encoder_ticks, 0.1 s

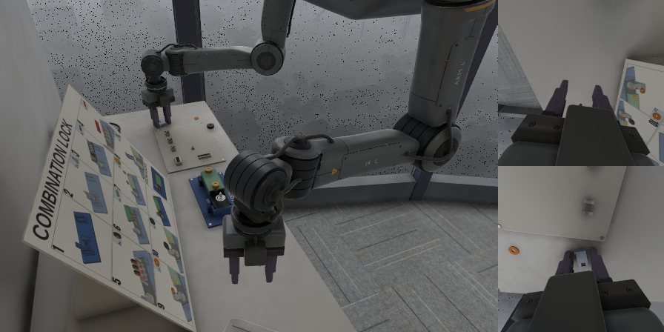R joints 0 1 32 88 -21 -88 -118, 382 -433 12, 0 0 -100, 95 30 0, 34. L joints -14 3 3 114 18 -101 51, 347 300 90, 0 0 -100, 95 -32 0, 49. Torso joints 562. Base. Camera 495 633 595, -31 -74 -60, -93 37 2
2046,2058,2412,3049,1807,1047,701,34,1893,2079,2082,3341,2255,904,2634,49,562,0,0,2048

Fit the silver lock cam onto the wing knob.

2046,2058,2412,3049,1807,1047,701,14,1893,2079,2082,3341,2255,904,2634,49,562,0,0,2048
